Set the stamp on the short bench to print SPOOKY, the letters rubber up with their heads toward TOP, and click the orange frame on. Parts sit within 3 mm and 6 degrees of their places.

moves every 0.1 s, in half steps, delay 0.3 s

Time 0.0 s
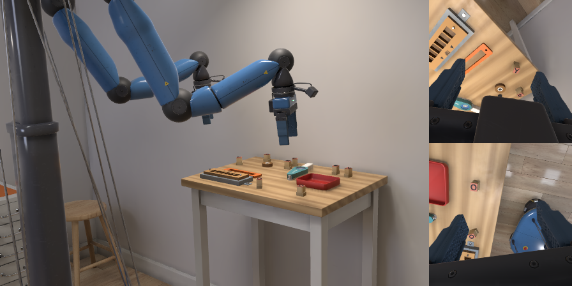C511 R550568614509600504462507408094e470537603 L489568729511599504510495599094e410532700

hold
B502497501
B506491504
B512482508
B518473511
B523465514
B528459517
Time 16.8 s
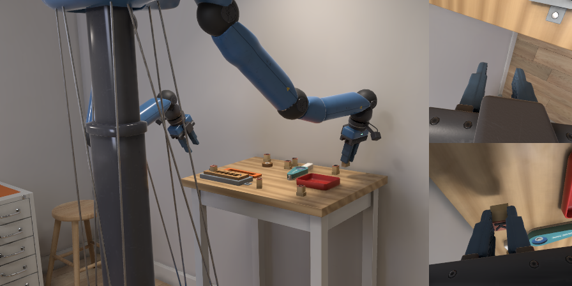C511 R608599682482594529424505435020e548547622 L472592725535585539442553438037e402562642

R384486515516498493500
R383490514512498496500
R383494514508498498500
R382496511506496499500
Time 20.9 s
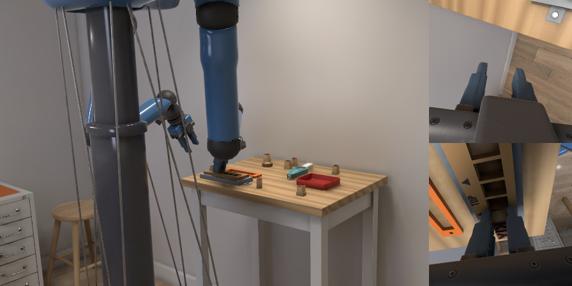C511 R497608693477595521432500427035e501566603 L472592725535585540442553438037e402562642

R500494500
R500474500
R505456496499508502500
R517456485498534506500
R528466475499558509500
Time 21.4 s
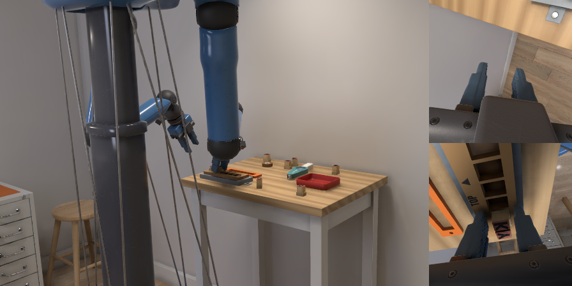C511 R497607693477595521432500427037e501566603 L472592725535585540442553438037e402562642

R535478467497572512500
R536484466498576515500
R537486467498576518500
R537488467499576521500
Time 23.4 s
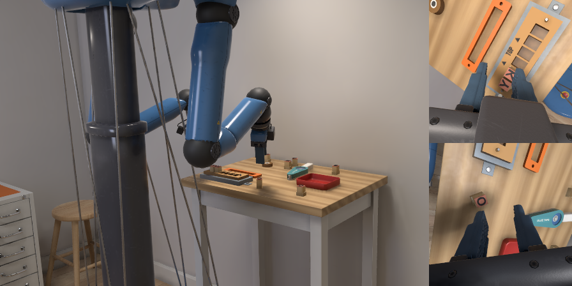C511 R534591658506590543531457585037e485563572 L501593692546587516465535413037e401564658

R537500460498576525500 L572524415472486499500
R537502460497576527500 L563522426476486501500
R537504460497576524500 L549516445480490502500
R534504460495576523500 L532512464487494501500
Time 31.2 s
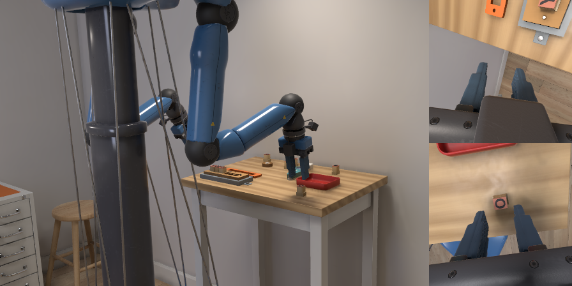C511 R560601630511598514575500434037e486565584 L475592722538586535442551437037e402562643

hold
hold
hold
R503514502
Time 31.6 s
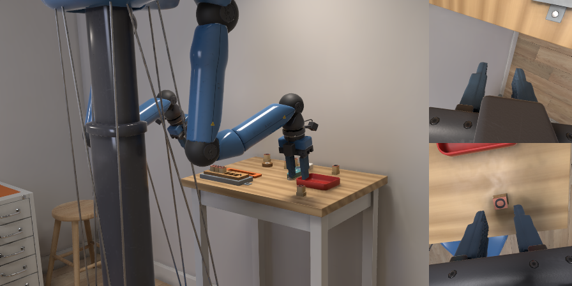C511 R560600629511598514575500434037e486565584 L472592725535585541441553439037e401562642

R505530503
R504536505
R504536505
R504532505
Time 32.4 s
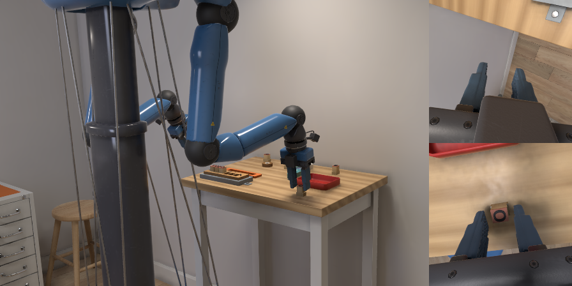C511 R561611631511598514575500434037e486565584 L472592725534585541441553439037e401562642

R500500500498500499463
hold
R500500500500500500500
hold
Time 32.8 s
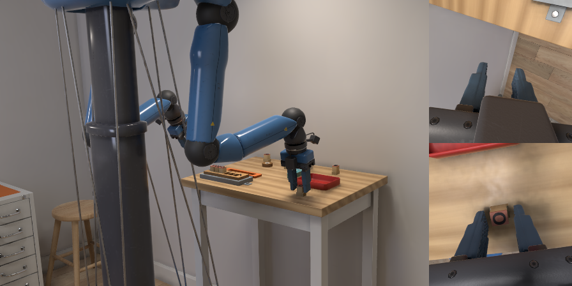C511 R561611631512598513575500434037e486565584 L472592725534585541441553439037e401562642

hold
hold
hold
hold
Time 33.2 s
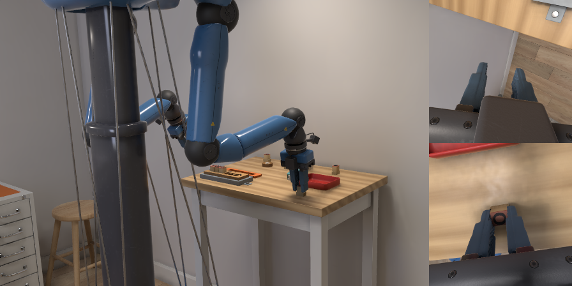C511 R561612631512598513575500434020e486565584 L472592725534585541441553439037e401562642

R500480500
R499458502500498500500
R489442514504490498500
R475438529511480493500
R451448555521460485500
R432462578526444478500
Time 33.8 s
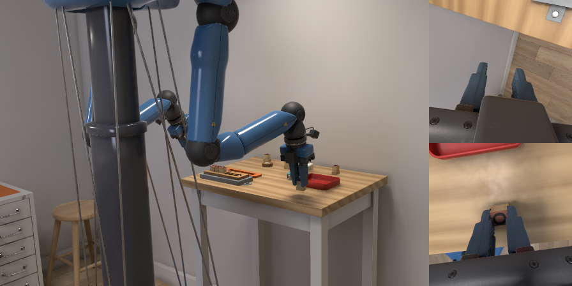C511 R561605631512598514576500436020e486565584 L472592725534585541441553439037e401562642

R420474586523436479500 L498500499
R415482586518434483500
R415488586510434488500
R412494587504432493500
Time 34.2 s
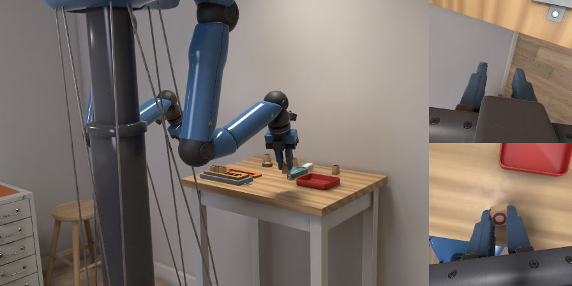C511 R547594647516592535595495470020e482563575 L472592725535585541441553439037e401562642

R412500584499432494500
R411506581493432496500
R410512578486432496500
R414518573480434494500
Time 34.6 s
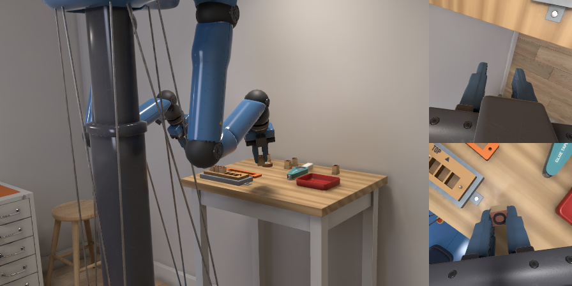C511 R528593666503590543597488519020e490564573 L472592725534585541441553439037e401562642

R425526564481442497500
R440532550486454500500
R465536530496472502500
R485534512503490502500
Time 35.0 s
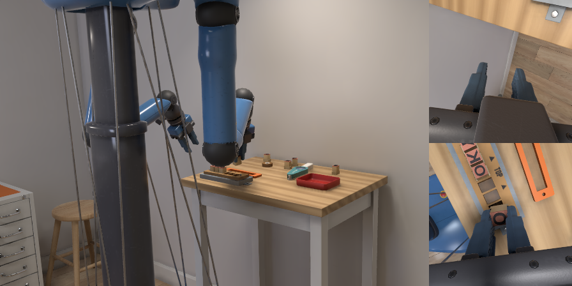C511 R510597681489595529577490563020e500567591 L472592725534585541441553439037e401562642

R496520502
hold
R500500500
hold
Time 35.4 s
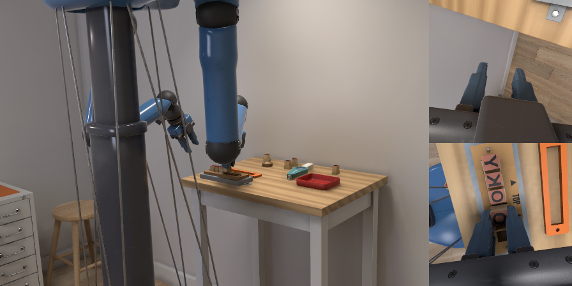C511 R505603685484595526569491572020e500567594 L472592725534585541441553439037e401562642

R500502500
R500504500500498500500
R500508500
R500508500
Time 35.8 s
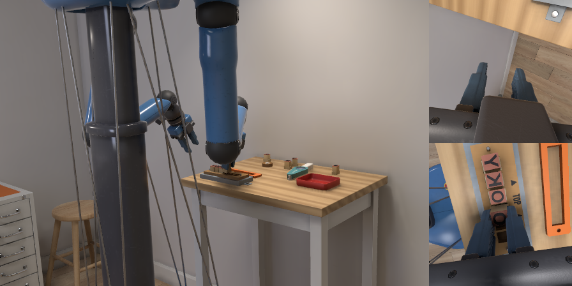C511 R505604686485595526569491572020e500567594 L472592725534585541441553439037e401562642

R499506497497500501500
R501504498494500498500
R502504501486500496500
R501506503482500495500
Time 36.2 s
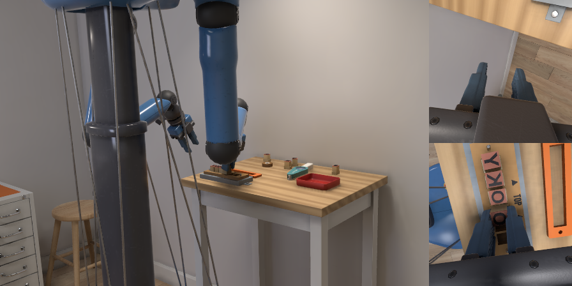C511 R505605685484595526568492573020e500567594 L472592725534585541441553439037e401562642

R501510503483500497500
R499510502489500498500
R499508502496500500500
R500506500
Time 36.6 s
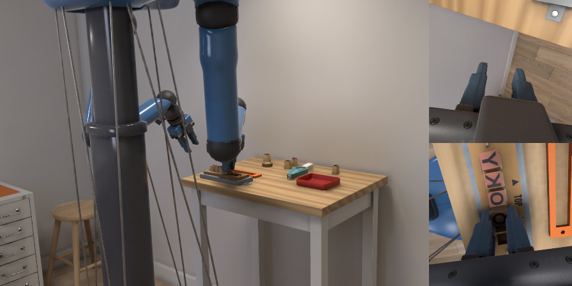C511 R505607686487598514568499573020e501566600 L472592725535585541441553439037e401562642

R500502500
R500502500
hold
hold
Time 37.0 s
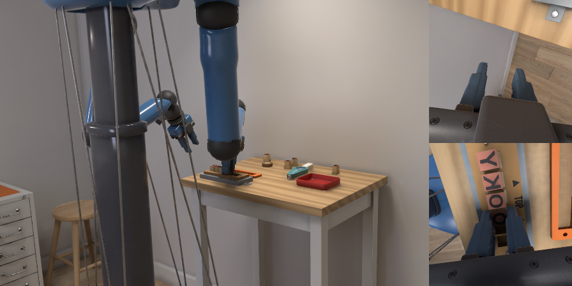C511 R505608686487598512568500573020e501566601 L472592725534585541441553439037e401562642

R500502500500500500517
hold
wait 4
R500490500
R502468501500498500500
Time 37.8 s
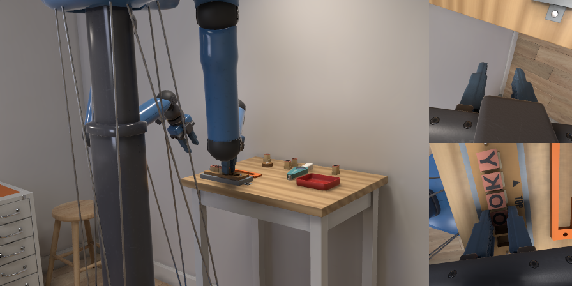C511 R505608686487598512568500573036e501566601 L472592725534585541441553439037e401562642

R510454518509490496500
R529456556529468488500
R545464590542448479500
R556474606542438470500
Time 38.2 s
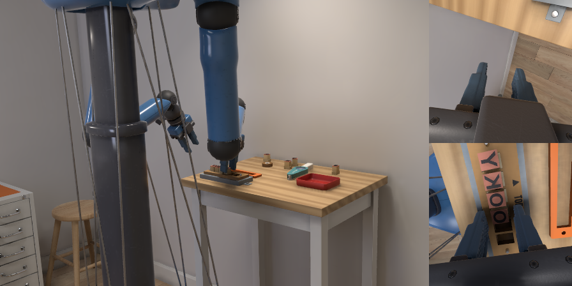C511 R505604687487598513567499574037e502566603 L472592725535585541441553439037e401562642

R563484613536434459500
R565494614522432450500
R566502613507432443500
R570508610496434439500
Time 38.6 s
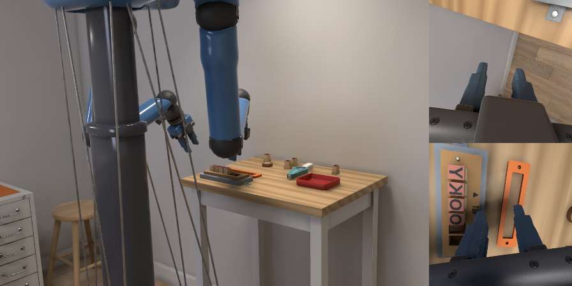C511 R516597706494593537530466589037e504565611 L472592725535585541441553439037e401562642

R569512608489438434500
R566514601482442434500
R558516588479448440500
R543512567481460455500
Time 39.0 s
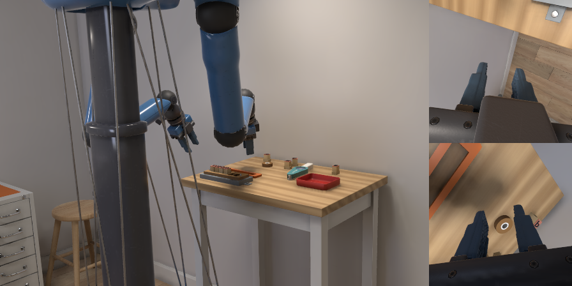C511 R529598728511590542475462589037e507560626 L472592725534585541441553439037e401562642

R528508541488476471500
R513502517495490485500
hold
hold
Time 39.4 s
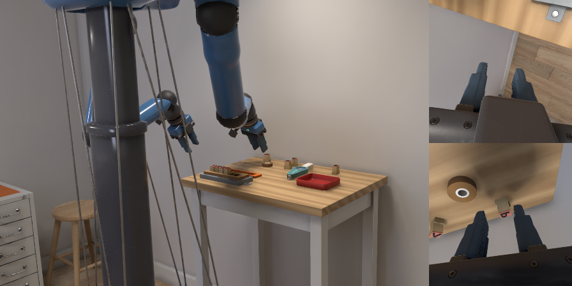C511 R542601748534586537431497573037e509547648 L472592725534585541441553439037e401562642

hold
R505512508500498500500
R509526515
R514530516
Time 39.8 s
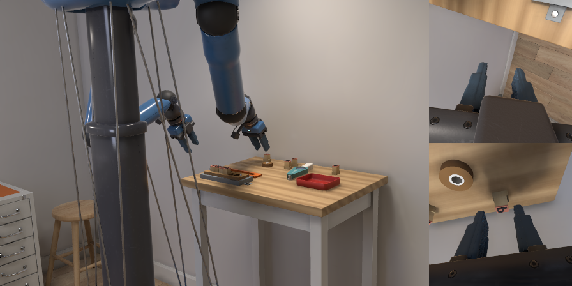C511 R543601749537585537429500571037e509546649 L472592725534585541441553439037e401562642

R513528513
R511526512
R509520508
R505510503
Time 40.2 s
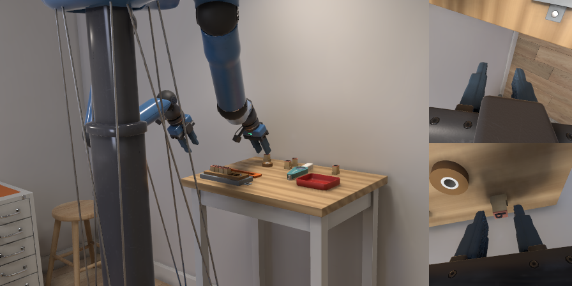C511 R545607752537585537429500570037e511542653 L472592725534585541441553439037e401562642

hold
R500500500
R500500500500498500463
hold
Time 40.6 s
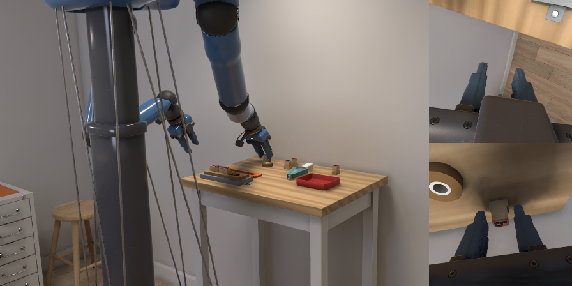C511 R547610754537585537429500570037e512539656 L472592725534585541441553439037e401562642

hold
hold
hold
hold
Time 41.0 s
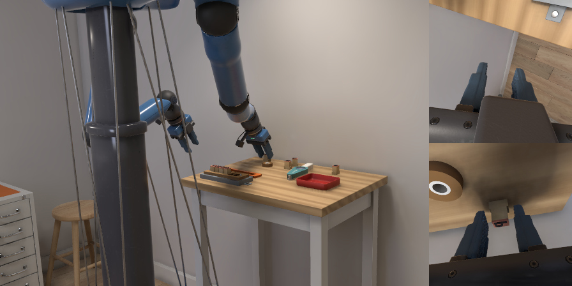C511 R547610754537585537428500570023e512539656 L472592725534585541441553439037e401562642

hold
R500500500
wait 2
R500478500
R500456500
R497442493500498500500
R494434487500492500500
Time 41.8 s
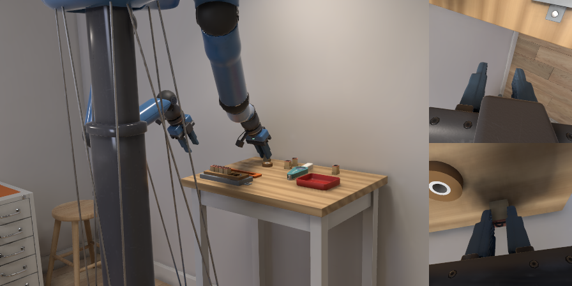C511 R547609754537585537428500570020e512540655 L472592725534585541441553439037e401562642

R484444466500478500500
R470456446500464500500
R462464429500454500500
R456470413500442496500
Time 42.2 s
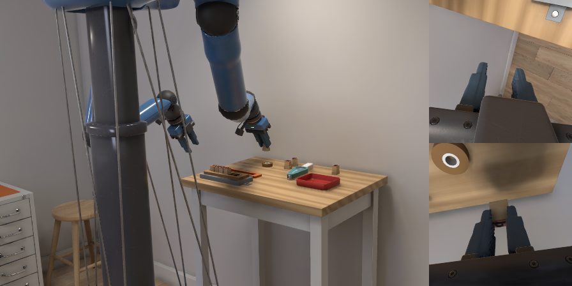C511 R546597752535585539425500566020e511544651 L472592725535585540441553439037e401562642

R450480400502434494500
R445486392501432491500
R444492389502434489500
R443500391502434489500
